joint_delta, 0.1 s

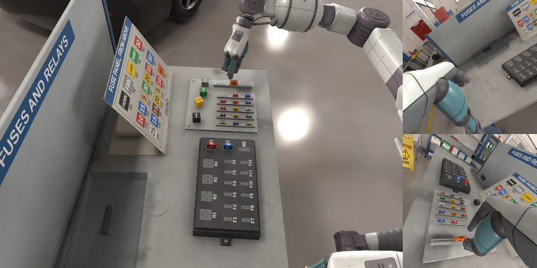R joints 106 87 -60 90 125 -76 -60, 643 -582 74, 5 7 -100, 50 86 9, 9, tips 21 37 153, 23 79 155, 9 54 93. L joints 151 70 -67 136 -84 101 -114, 501 247 288, 0 0 -100, -100 0 0, 119, tips 22 14 152, 30 -130 154, 6 -130 154. Torso joints 279. Camera 740 411 905, 1 -63 -77, -100 -4 1

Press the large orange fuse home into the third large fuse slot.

R539468454461531411380499t500500500i500500500m500500500 L501501501500501500500500
